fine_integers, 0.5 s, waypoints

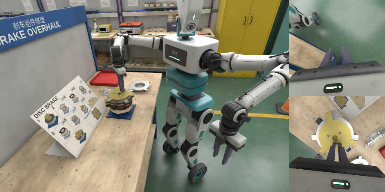R 470 -132 162, 0 0 -100, -8 -100 0, 12. L 299 521 68, -1 1 -100, 0 100 1, 36. Base. Camera 792 773 707, -40 -74 -54, -86 50 -6
46998,-13227,16183,31354,-1181,-43,1228,29905,52054,6802,-10,-31335,-80,3596,0,0,0

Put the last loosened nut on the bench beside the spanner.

46989,-13220,16192,26986,15991,0,28,29928,52050,6790,-10,-31336,-81,3596,-19,-1,1
